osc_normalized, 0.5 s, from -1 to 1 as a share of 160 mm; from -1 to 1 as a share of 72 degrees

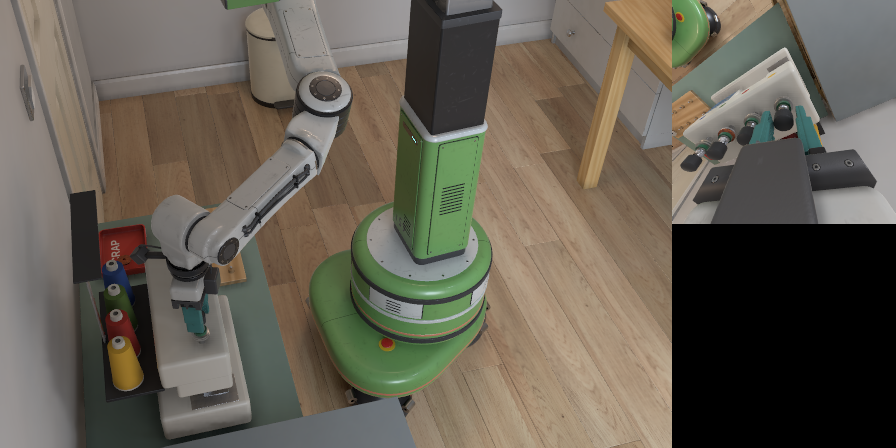R 624 515 1012, 0 0 -100, 41 91 0, 33. Base. Camera 709 1486 2128, -24 -69 -69, -94 33 0

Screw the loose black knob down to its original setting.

[0.000, -0.001, 0.005, 0.003, 0.000, 0.539, 0.29, 0.000, 0.000, 0.000]
